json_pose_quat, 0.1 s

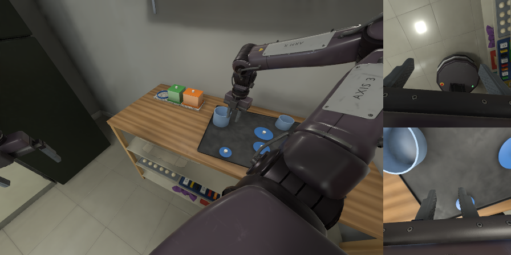R 345 -538 145, 0 0 -100, -99 -12 0, 36. L 587 180 185, 0 0 -100, 0 -100 0, 110. Base. Head -42 44. Camera 117 -58 553, 53 -48 -70, -67 -74 0
{"right": {"position": [0.345, -0.538, 0.145], "rotation": [0.000, -0.748, 0.664, 0.001], "gripper": 0.036}, "left": {"position": [0.587, 0.180, 0.185], "rotation": [0.001, -1.000, 0.001, 0.001], "gripper": 0.110}, "base": [0.000, 0.000, 0.000], "head": [-0.732, 0.770]}

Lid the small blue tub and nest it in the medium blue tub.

{"right": {"position": [0.323, -0.503, 0.131], "rotation": [-0.001, -0.748, 0.664, 0.002]}, "left": {"rotation": [0.001, -1.000, 0.000, 0.000]}, "head": [-0.729, 0.770]}
